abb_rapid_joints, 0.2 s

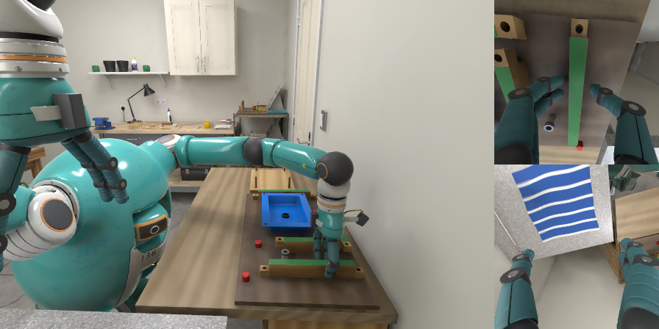R joints 50 140 1 102 -36 107 113, 300 -366 311, 0 0 -100, 0 100 0, 126, tips 0 -75 146, 12 74 147, -12 74 147. L joints 117 24 -73 50 -87 95 -26, 603 -17 45, 1 0 -100, 22 -98 0, 38, tips 0 28 145, 12 -27 147, -12 -27 147. Torso joints 418. Base. Camera 557 -568 454, -24 92 -30, 97 25 0
T_ROB_R: MoveAbsJ [49.5,140.0,1.1,101.6,-36.2,106.9,113.0], vmax, fine, tool0;
T_ROB_R: g_MoveTo 126.1;
T_ROB_R: Set_thumb [0.0,-74.9,145.6];
T_ROB_R: Set_index [11.5,73.6,146.7];
T_ROB_R: Set_middle [-11.5,73.6,146.7];
T_ROB_L: MoveAbsJ [117.3,23.8,-73.1,50.0,-86.7,94.9,-25.6], vmax, fine, tool0;
T_ROB_L: g_MoveTo 38.0;
T_ROB_L: Set_thumb [0.0,28.2,145.3];
T_ROB_L: Set_index [11.5,-26.9,146.7];
T_ROB_L: Set_middle [-11.5,-26.9,146.7];
Set_torso [417.7];
Set_base [0.0,0.0,0.0];

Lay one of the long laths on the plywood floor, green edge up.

T_ROB_L: g_MoveTo 33.1;
T_ROB_L: Set_thumb [0.0,24.2,145.2];
T_ROB_L: Set_index [11.5,-22.9,146.7];
T_ROB_L: Set_middle [-11.5,-22.9,146.7];
